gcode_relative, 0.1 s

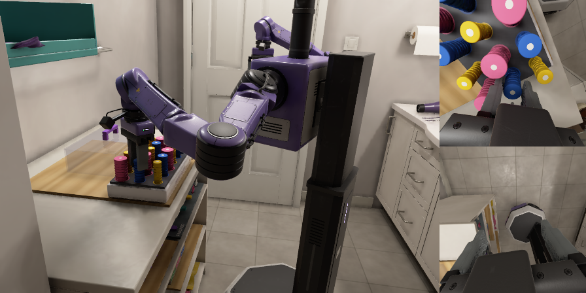R 353 -372 1062, 0 0 -100, -83 -55 0, 94. L 310 434 909, 0 0 -100, -96 27 0, 34. Camera -314 1008 1266, 50 -79 -34, -84 -55 4

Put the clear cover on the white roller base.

T2 G91 G1 X9.8 Y-5.2 Z9.0 A0.0 B-0.1 C1.5 S34.2
